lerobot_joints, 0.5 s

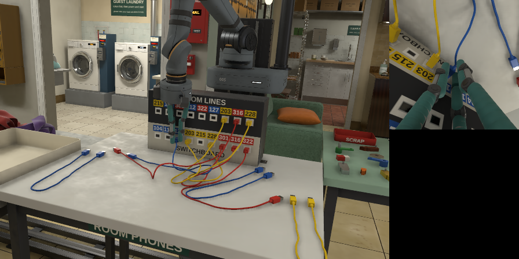R joints -14 43 41 132 -31 18 90, 408 -113 66, -16 -4 -99, 98 -15 -15, 18. Torso joints 853. Base. Camera 1434 292 396, -92 -30 -26, -32 94 5
{"j1.pos": -14.0, "j2.pos": 43.5, "j3.pos": 41.1, "j4.pos": 131.7, "j5.pos": -30.6, "j6.pos": 17.8, "j7.pos": 90.3, "grip.pos": 14, "t1.pos": 853.4, "forward.pos": 0.0, "left.pos": 0.0, "turn_left.pos": 0.0}

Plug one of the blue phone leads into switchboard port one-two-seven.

{"j1.pos": -14.0, "j2.pos": 43.6, "j3.pos": 41.0, "j4.pos": 131.9, "j5.pos": -30.7, "j6.pos": 17.8, "j7.pos": 90.3, "grip.pos": 26, "t1.pos": 853.4, "forward.pos": 0.0, "left.pos": 0.1, "turn_left.pos": 0.0}
